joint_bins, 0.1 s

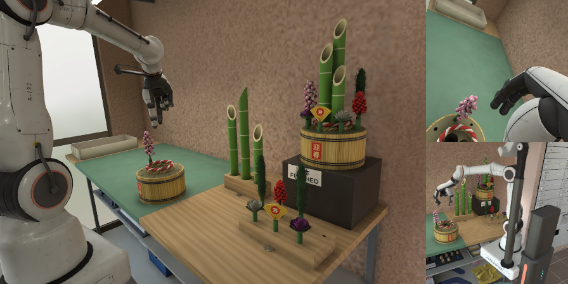R joints -16 2 102 10 52 -54, 582 240 316, 0 0 -100, 72 70 0, 66, tips 21 23 177, 34 110 178, 9 110 178, -14 57 93, -30 55 85. Torso joints 496. Base. Camera -79 -586 461, 76 61 -23, 61 -79 -7

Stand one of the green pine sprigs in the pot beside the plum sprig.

137 123 132 128 129 127 125 128 128 128 128 128 128 128 128 128 128 128 128 128 128 128 128 128 128 128
